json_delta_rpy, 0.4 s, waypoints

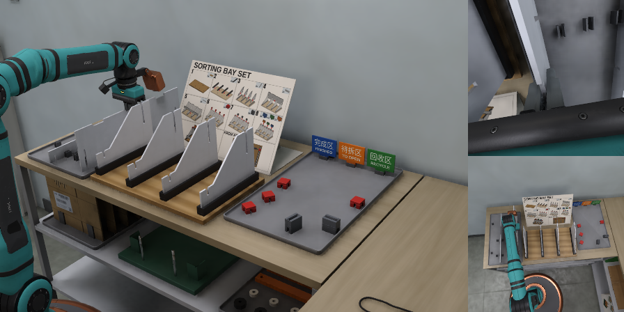R 639 -19 104, 0 1 -100, 19 98 1, 4. Base. Camera -789 -1164 827, 79 42 -44, 45 -89 -5

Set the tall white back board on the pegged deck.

{"arm": {"position": {"x": 0.0, "y": 0.4, "z": 28.6}, "rotation": {"roll": -0.3, "pitch": -0.1, "yaw": -0.7}, "grip": 0.00}, "base": {"forward": 0.1, "left": 0.2, "turn_left": 0.0}}
